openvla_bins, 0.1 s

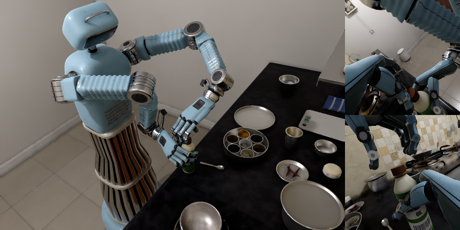R 86 155 1090, 91 25 34, 19 49 -85, 33, tips 17 60 128, 25 108 127, 7 112 128, -10 121 123, -27 121 107. L 61 73 1013, 8 79 60, 81 -41 42, 65, tips 16 -49 128, 25 -132 128, 6 -130 127, -11 -127 123, -28 -131 106. Camera 1730, -10 -79 -60

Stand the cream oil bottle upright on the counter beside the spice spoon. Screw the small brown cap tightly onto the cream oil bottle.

128 128 128 128 128 128 43 128 128 128 128 128 128 128 128 128 128 128 128 128 128 128 128 127 127 128 127 127 146 128 128 128 128 128 128 128 128 128 128 128 128 128 128 128
